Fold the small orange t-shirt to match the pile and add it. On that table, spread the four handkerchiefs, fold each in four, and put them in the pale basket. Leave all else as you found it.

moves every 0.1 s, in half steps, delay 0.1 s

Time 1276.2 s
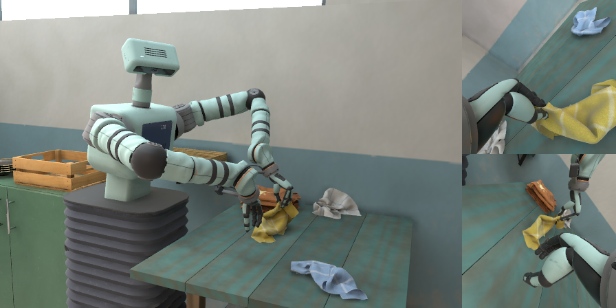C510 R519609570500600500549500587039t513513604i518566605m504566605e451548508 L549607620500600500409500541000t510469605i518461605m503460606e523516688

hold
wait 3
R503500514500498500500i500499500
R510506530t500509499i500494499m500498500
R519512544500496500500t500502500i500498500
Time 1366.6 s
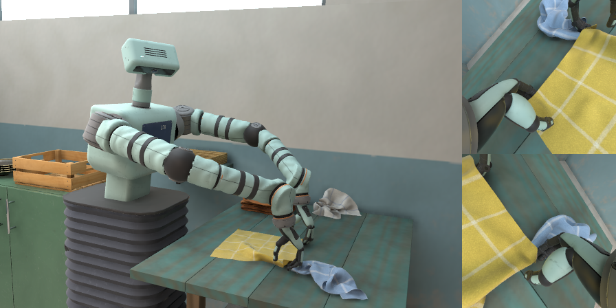C510 R541626541462592509589539477031t513517604i517561605m503561605e467554528 L557626589461591512425461553033t513483604i518438605m503438605e524547657

R499498497500500496500 L504498500498500493500
R499496497498500495500i501504501 L504498500498498493500
R499496497498500495500 L502496501498498493500
R499498497500500496500 L504496500498500493500
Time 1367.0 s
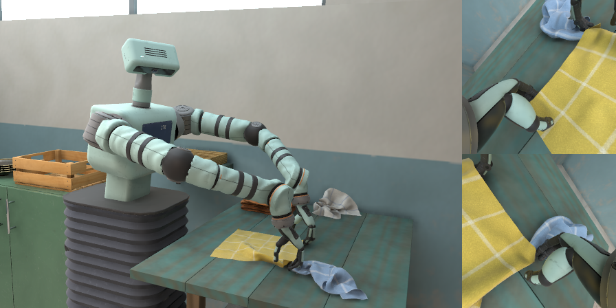C510 R542626540465593509591536477032t513517604i518562606m503561605e466553526 L559626589465593511422465553033t513483604i518438605m503438605e524546657

R499498497498500493500 L506496500498500493500
R500496496497500490500 L508498501500500489500
R500496494496502488500i499502500 L511496500499500487500
R500494494497500486500e494492489 L513496501497500486500
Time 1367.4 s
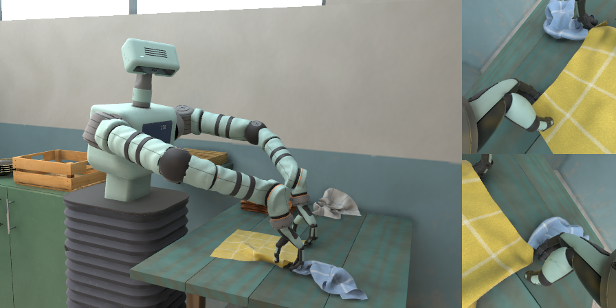C510 R542626539472596507593529476033t513517604i518564606m503561605e464553523 L562626589473596510420472553033t513483604i518438605m503438605e524545657

R498492493497500486500i499500499 L514496501498498484500
R498490493495500485500i500498499 L516494502498498484500
R498490495497500486500 L514494503498500484500
R497488497497500486500 L509494505497500486500
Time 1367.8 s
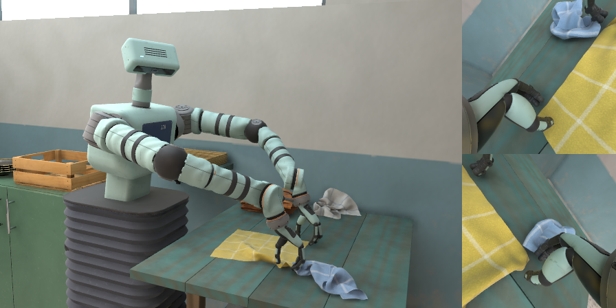C510 R543625537483598504595518476032t513517604i518562605m503561605e462551519 L566626589484598508417482553033t513483604i518438605m503438605e524544657

R496484499496498488500i500499500 L503490508496502488500
R490472503498494489500 L498476510494504489500
R485458505498492489500 L496464511494504489500e505470519
R482450508498492489500 L494456510494506489500e505466521
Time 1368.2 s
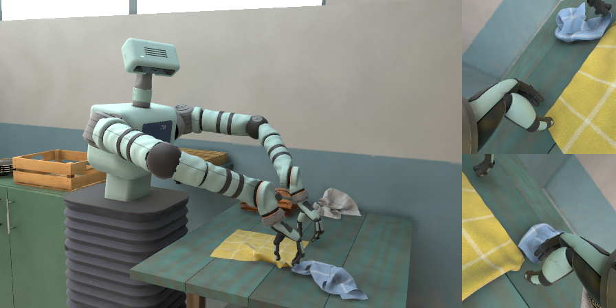C510 R542620537492600502597508479032t513517604i518562605m503561605e457548514 L567622590493600504417492555033t513483604i518438605m503438605e526539662

R479448509498494489500 L492450510495506492500
R477456510497492490500 L491456512494508493500
R473468513498488493500 L488464515496510494500
R462478522499484497500 L470472523497514497500
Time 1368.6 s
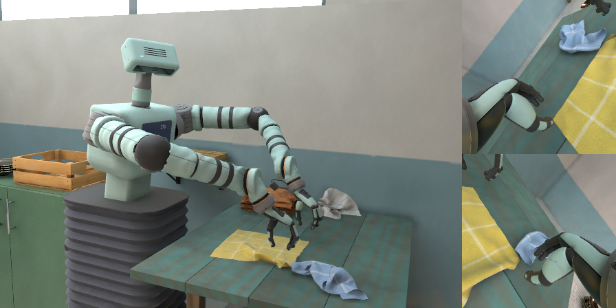C510 R537610539500600500599500486031t513517604i518561605m503561605e452543509 L565613593500600500420500560033t513483604i518438605m503438605e526532669

R448482529500482500500 L449474532498520499500
R434484537502480501500 L428476541500522500500
R425488544502478501500 L413480548502524501500e495474562
R422490545499478502500 L405484551501524503500e492476559
